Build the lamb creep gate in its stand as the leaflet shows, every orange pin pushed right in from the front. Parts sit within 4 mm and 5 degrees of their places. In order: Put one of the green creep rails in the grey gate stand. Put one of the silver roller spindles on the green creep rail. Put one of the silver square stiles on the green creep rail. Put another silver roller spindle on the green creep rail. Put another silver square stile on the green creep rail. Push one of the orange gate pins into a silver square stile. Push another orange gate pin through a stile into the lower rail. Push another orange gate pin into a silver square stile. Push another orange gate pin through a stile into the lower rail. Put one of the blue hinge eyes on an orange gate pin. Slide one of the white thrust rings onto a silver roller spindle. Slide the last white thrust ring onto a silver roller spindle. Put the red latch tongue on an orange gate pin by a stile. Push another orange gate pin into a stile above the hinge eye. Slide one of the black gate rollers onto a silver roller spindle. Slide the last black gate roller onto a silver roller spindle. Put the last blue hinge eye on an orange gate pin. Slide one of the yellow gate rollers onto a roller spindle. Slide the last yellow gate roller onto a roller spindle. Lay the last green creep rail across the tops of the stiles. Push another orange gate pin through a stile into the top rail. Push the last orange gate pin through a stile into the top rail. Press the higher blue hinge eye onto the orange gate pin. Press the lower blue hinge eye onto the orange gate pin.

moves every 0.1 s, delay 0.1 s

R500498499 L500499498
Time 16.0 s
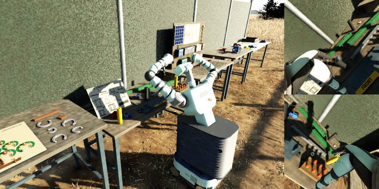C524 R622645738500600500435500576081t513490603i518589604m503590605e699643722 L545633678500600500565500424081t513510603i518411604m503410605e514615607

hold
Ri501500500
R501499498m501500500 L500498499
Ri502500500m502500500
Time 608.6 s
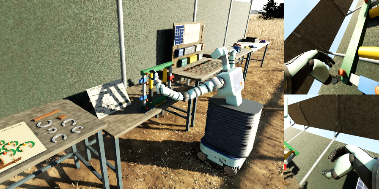C524 R721602776412547491453412509033t513516604i520562605m505562605e779674779 L518620630429500570465587465034t512484604i520438605m505438605e596672617

L525493478
L526492477
L526492476
L520493482
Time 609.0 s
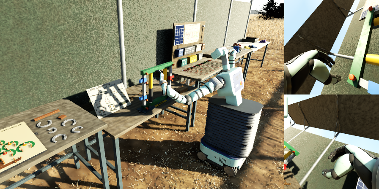C524 R721602776412547491453412509033t513516604i520562605m505562605e779674779 L529617620429500570465587465034t512484604i520438605m505438605e600677610

L509496492
hold
hold
L501498500
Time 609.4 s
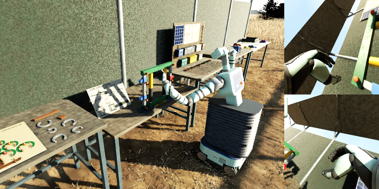C524 R721602776412547491453412509033t513516604i520562605m505562605e779674779 L530616618429500570465587465034t512484604i520438605m505438605e601677608

B500504500
B499515500
B497530499
B496544498
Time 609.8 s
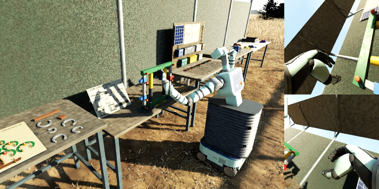C524 R718603773412546491453412509033t513516604i520562605m505562605e775674774 L527615615429500570464586464034t512484604i520438605m505438605e596677603

B495552499
B495553499
B496548499
B497538499
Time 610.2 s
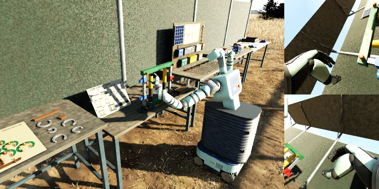C524 R702602753412547491452412508033t513516604i520562605m505562605e760674756 L511617595429499571465587465034t512484604i520438605m505438605e581677587

B498525499
hold
hold
hold
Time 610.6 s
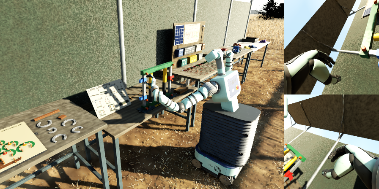C524 R699602749412547491453412509033t513516604i520562605m505562605e757675751 L507616592429500571465587465034t512484604i520438605m505438605e577677582

hold
hold
hold
hold
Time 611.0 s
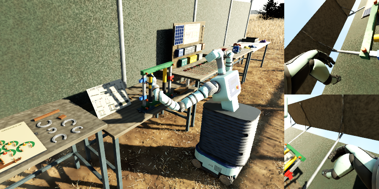C524 R699602749412547491453412509033t513516604i520562605m505562605e757674752 L507616592429500571465587465034t512484604i520438605m505438605e577677582

hold
hold
hold
L499502504501501496500t501503500i500497500m500497500
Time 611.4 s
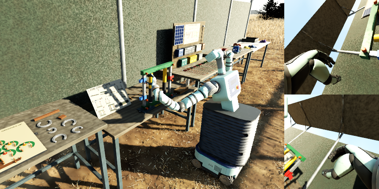C524 R699602749412547491453412509033t513516604i520562605m505562605e757674752 L507616592429500571464587465034t512484604i520438605m505438605e577677582

L497505509502503492500t501508500i500492500m500491500
L496508513503505489500
L495510517504506485500t500506500
L495511517505506484500i500498500
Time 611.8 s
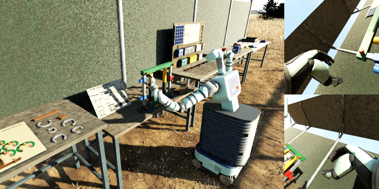C524 R699602749412547491453412509033t513516604i520562605m505562605e757674752 L505621598435508576478593471049t513491604i520430605m505430605e578680583

L496511516505506484500
L496511515505506483500
L496510514505506483500
L497510514505507484500
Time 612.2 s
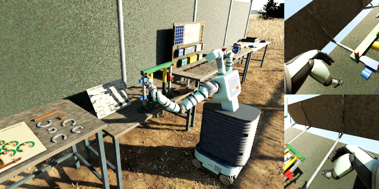C524 R699602749412547491453412509033t513516604i520562605m505562605e757674752 L503626606446518582501598479051t513492605i520430605m505429605e580683584

L497510513504507484500
L497510511505506484500
L498509511505506484500
L499509510505506484500
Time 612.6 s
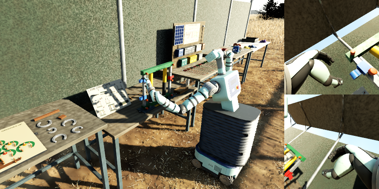C524 R699602749412547491453412509033t513516604i520562605m505562605e757674752 L502632612460524589524596484051t513492605i520430605m505429605e581684583

L499508509505506483500
L498508509505507483500
L498508508505506484500
L499508508506506484500
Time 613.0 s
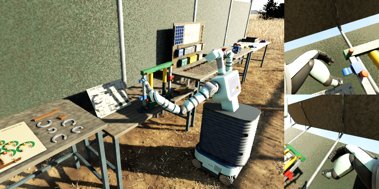C524 R699602749412547491453412509033t513516604i520562605m505562605e757674752 L501636616476526594547588488051t513492605i520430605m505429605e582685581

L499507508506506484500
L499507506505506484500
L500507506505507484500
L500506506506507484500
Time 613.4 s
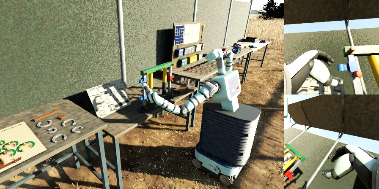C524 R699602749412547491453412509033t513516604i520562605m505562605e757674752 L501640620492522597566574489051t513492605i520430605m505429605e582684579

L499505505506506484500
L499506505505506484500e498498502
L499506505505507484500
L499505505506507484500
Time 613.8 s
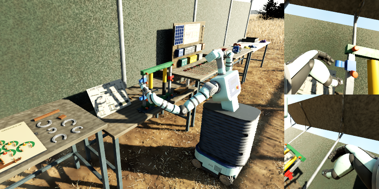C524 R699602749412547491453412509033t513516604i520562605m505562605e757674752 L501643622507514599582556486051t513492605i520430605m505429605e582683579

L500504505506506485500
L500504504505506485500
L499503504505507484500
L498503504506507484500
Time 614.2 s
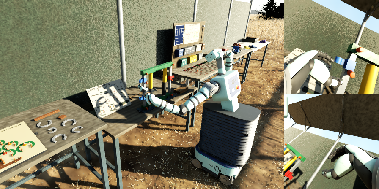C524 R699602749412547491453412509033t513516604i520562605m505562605e757674752 L501646625519503598592535481051t513492605i520430605m505429605e581681578

L498503504506507484500
L499503504506507484500
L499502504506507485500
L499501503504505488500
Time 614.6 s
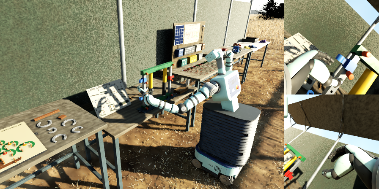C524 R699602749412547491453412509033t513516604i520562605m505562605e757674752 L500647626529488595595514473051t513492605i520430605m505429605e579679579

L499500502503503491500
L500498501502502496500
L501498500500501499500
hold
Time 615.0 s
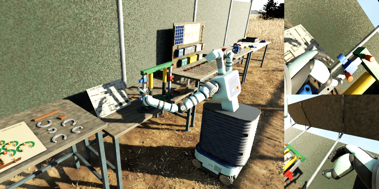C524 R699602749412547491453412509033t513516604i520562605m505562605e757674752 L499647627531483593595507470051t513492605i520430605m505429605e579678579

hold
L504497508
L507495516
L507495519
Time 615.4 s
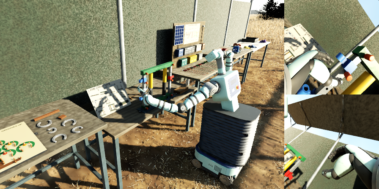C524 R699602749412547491453412509033t513516604i520562605m505562605e757674752 L501647631531483594595507470051t513492605i520430605m505429605e579680580

L507495519
L507494517
L506494513
L504494507
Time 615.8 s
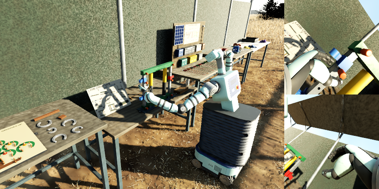C524 R699602749412547491453412509033t513516604i520562605m505562605e757674752 L503645638531483594595507470051t513492605i520430605m505429605e580682581

L502494502
L501493500
L501494500
L501495499
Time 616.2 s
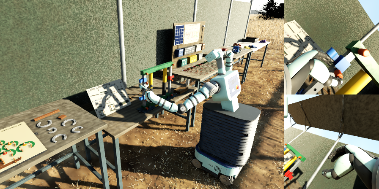C524 R699602749412547491453412509033t513516604i520562605m505562605e757674752 L503643639531483594595507470051t513492605i519430605m505429605e580681581

Li501499500
hold
hold
L500497500t500496500i501504500m500504500
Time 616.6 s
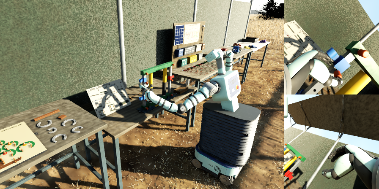C524 R699602749412547491453412509033t513516604i520562605m505562605e757674752 L503643639531483594595507470051t513492604i519429605m505429605e579681581

L499497501t500497500i501501500m500501500
L499497501t500492500i500503500m500503500
L500498500t501488499i500505500m500505499
Lt501489499i500505500m500506499
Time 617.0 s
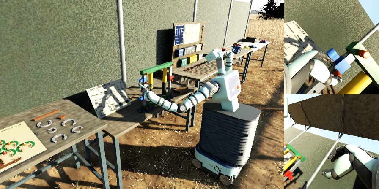C524 R699602749412547491453412509033t513516604i520562605m505562605e757674752 L502643639531483594595507470041t513486605i519433605m505433605e579680582

L501498500t500494500m500504500
Lt499505500i501499500m500499501
Lt499507500
Lt499506500
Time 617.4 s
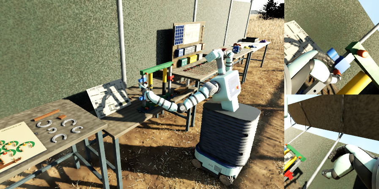C524 R699602749412547491453412509033t513516604i520562605m505562605e757674752 L502643639531483594595507470039t513487604i519435605m505435605e579680582

Lt500502500i502498500m500499500
Li502496500m500498500
Lt500504500i502491500m500494500
L502498499i501490500
Lt500504500i501490499
